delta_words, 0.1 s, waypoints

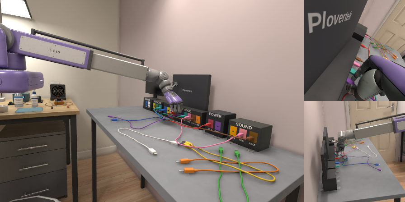R 156 195 886, 17 98 14, 47 4 -88, 0, tips 18 36 123, 16 59 121, 7 33 70, -8 29 64, -17 31 57. Base. Camera 248, 1 14 99, 100 -5 0

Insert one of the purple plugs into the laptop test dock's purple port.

R right 1 tipaway 0t500500500i500501500m500500500r499500499l499500500 B500500500
